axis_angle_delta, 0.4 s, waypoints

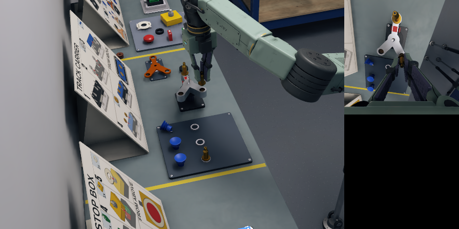R 679 -146 122, 0 1 -100, -99 -17 0, 11. Camera 929 915 923, -11 -75 -66, -97 21 -8

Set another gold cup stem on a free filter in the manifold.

position: 0.1 0.0 -1.8; rotation: -0.78 0.62 -0.01 0.5; gripper: 0.0
